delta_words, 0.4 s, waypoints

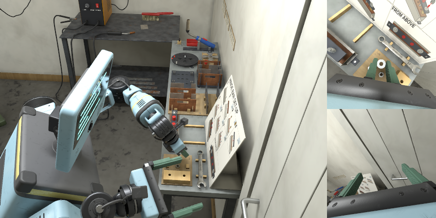R 60 567 449, 92 7 39, 36 29 -89, 110. L 99 935 903, 46 86 21, 43 -1 -90, 24. Base. Camera 1827, 1 61 79, 100 -1 0

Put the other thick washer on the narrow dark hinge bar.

R right 0 L left 33 up 39 away 82 cw 8 close 23 B500500500
